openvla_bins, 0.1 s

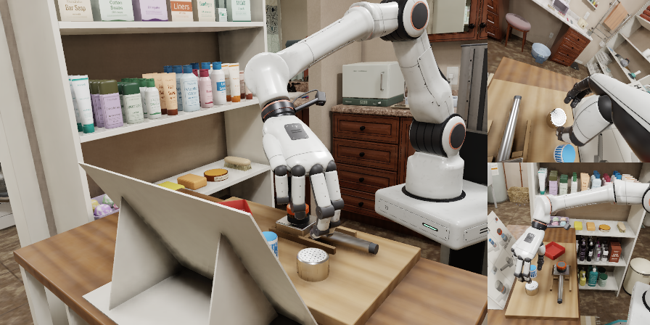R 124 104 735, 6 96 28, 33 24 -91, 63, tips 22 24 177, 34 108 178, 9 109 178, -14 57 94, -30 55 84. Base. Camera 446, -6 -96 -28

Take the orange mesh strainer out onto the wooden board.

127 122 144 130 132 128 118 128 128 128 128 128 128 128 128 128 128 128 128 128 128 128 128 128 128
